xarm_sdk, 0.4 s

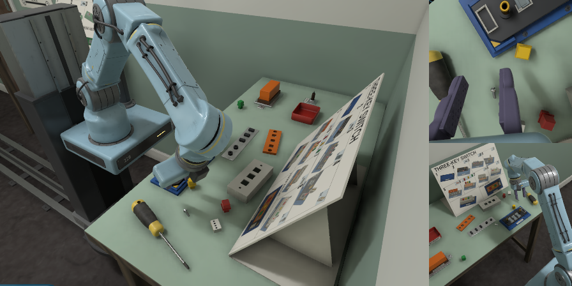R 546 -159 74, -42 13 -90, 33 94 -2, 37. Camera 856 -500 513, -44 67 -61, 84 54 -2
arm.set_servo_cartesian([546.1, -158.7, 74.4, -179.0, -25.9, 160.1])
arm.set_gripper_position(442)

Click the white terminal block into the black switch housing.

arm.set_servo_cartesian([570.9, -173.9, 73.6, -179.6, -33.0, 130.0])
